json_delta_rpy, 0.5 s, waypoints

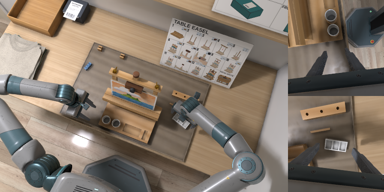R 574 -196 73, 1 0 -100, -25 -97 0, 114. L 394 250 92, 2 -26 -97, -100 -7 0, 62. Camera 235 -135 1455, 25 12 -96, 43 -90 0

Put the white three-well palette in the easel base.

{"right": {"position": {"x": 0.4, "y": 0.4, "z": -41.4}, "rotation": {"roll": -0.1, "pitch": 0.2, "yaw": 0.1}}, "left": {"position": {"x": 0.1, "y": 0.0, "z": -0.1}, "rotation": {"roll": -0.1, "pitch": -0.1, "yaw": 0.0}}}
